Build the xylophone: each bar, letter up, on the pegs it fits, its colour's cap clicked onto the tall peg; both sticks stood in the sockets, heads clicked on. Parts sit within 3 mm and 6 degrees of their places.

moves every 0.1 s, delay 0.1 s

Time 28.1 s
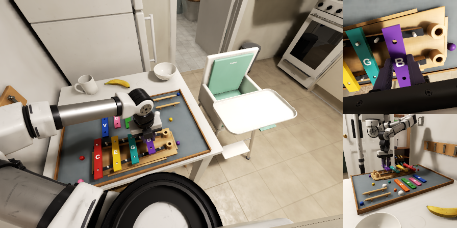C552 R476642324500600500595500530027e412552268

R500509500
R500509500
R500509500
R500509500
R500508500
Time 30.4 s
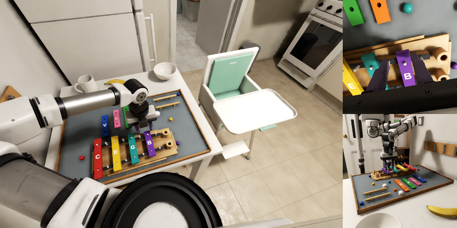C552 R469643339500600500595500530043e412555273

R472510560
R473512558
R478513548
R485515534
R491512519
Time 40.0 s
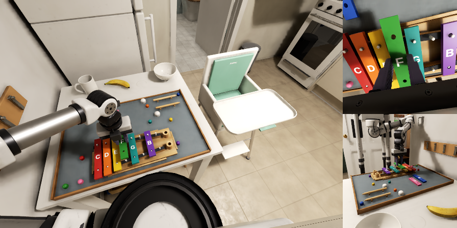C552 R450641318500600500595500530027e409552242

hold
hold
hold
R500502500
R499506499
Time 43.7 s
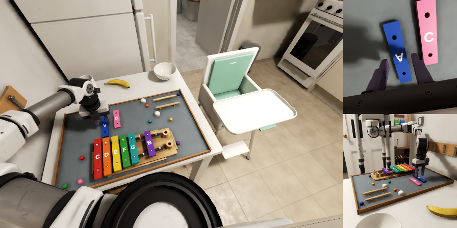C552 R417653353500600500596500529043e408567266

R500509500500500500460
R500503500500500500460
R500501500500500500460
hold
R500500500500500500460
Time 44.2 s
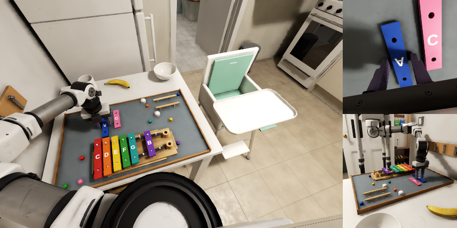C552 R417656353500600500596500530033e408569267

hold
R501498500
R501490500500502500500
R502481499500507500500
R506475496500518500500
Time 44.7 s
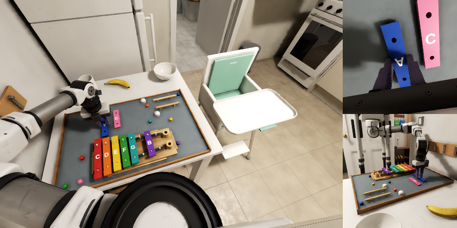C552 R417654352500600500596500527027e408568267

R513474492500528500500
R520479488500536500500
R523484486500540499500
R524489485500542499500
R524492486500543499500
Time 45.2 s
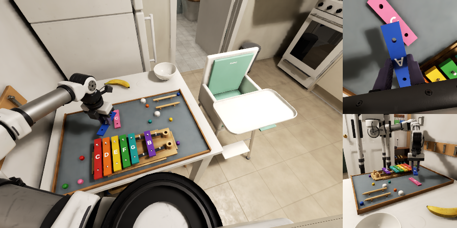C552 R426643347500600501596500471027e408562262

R523494487499543500500
R522495487499542500500
R521497487500542500500
R521498487500543499500e498504492
R521498488500543499500e498505493
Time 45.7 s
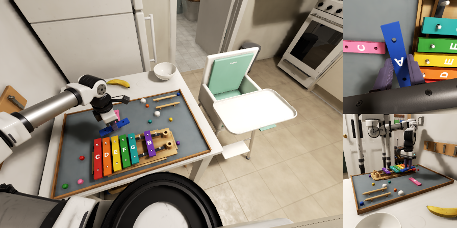C552 R437640340500600501548501412027e408560257

R521498488500542500500
R521499487500542500500
R521498487500543500500
R522498487499543500500
R523499486499542500500
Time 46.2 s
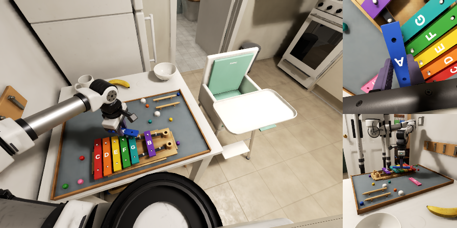C552 R449640332500600500466500406027e407561255

R525499485500542500500
R526500484500542499500
R527501484500541500500
R527502484500537500500
R523504487500529500500
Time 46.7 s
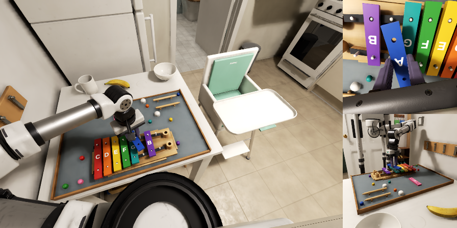C552 R463640324500600501412500453027e407561255

R517506490499520500500
R509505494499511500500
hold
hold
hold
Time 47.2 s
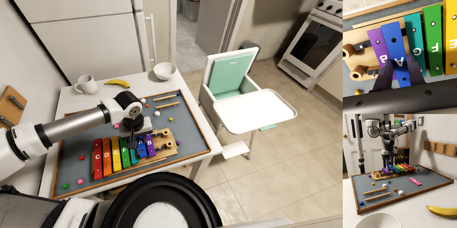C552 R467642321500600500404500471027e407562257

R500503501
R499506500
R499509500
R500510500
R500510500
R500509500
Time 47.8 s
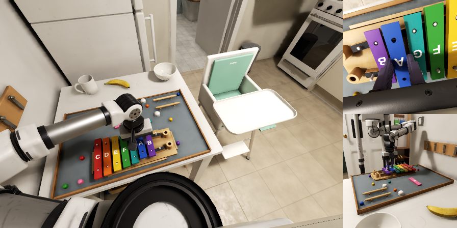C552 R467645321500600500404500470027e407564258

hold
R500502500
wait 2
R500500500500500500510
R500500500500500500508
hold
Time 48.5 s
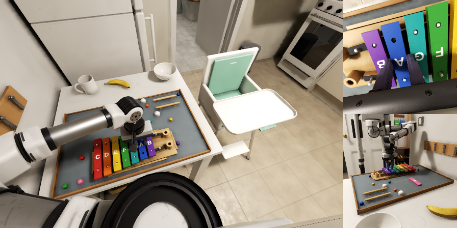C552 R467647321500600500404500470027e407565258

hold
R499496501500500500506
R498489502
R491486510e500497498
R480490521
